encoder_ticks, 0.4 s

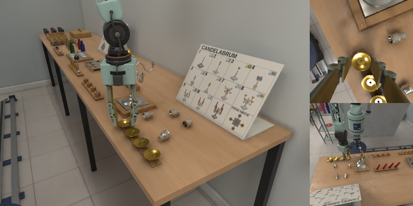R joints 16 54 116 0 11 -76, 686 -183 44, 0 0 -100, 87 -50 0, 55. Torso joints 220. Base. Camera 412 -921 507, 44 78 -45, 87 -50 -2
2225,2659,3365,2052,2168,1183,55,220,0,0,2048

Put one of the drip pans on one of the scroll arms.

2225,2644,3370,2052,2176,1183,45,220,0,0,2048
